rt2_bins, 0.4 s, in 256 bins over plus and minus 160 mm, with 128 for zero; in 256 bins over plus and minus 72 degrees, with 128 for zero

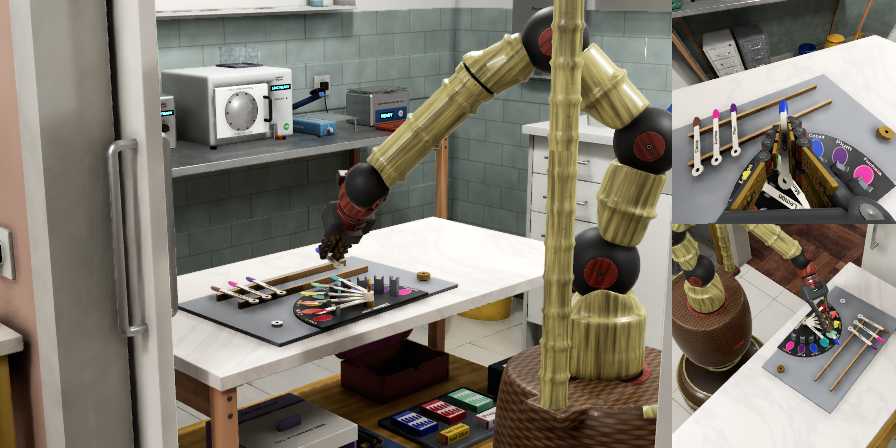R 572 172 104, 73 -26 -64, -34 -94 -1, 10. Camera -992 1401 648, 76 -61 -24, -63 -78 -1

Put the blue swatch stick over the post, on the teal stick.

0 85 104 123 128 128 112 243
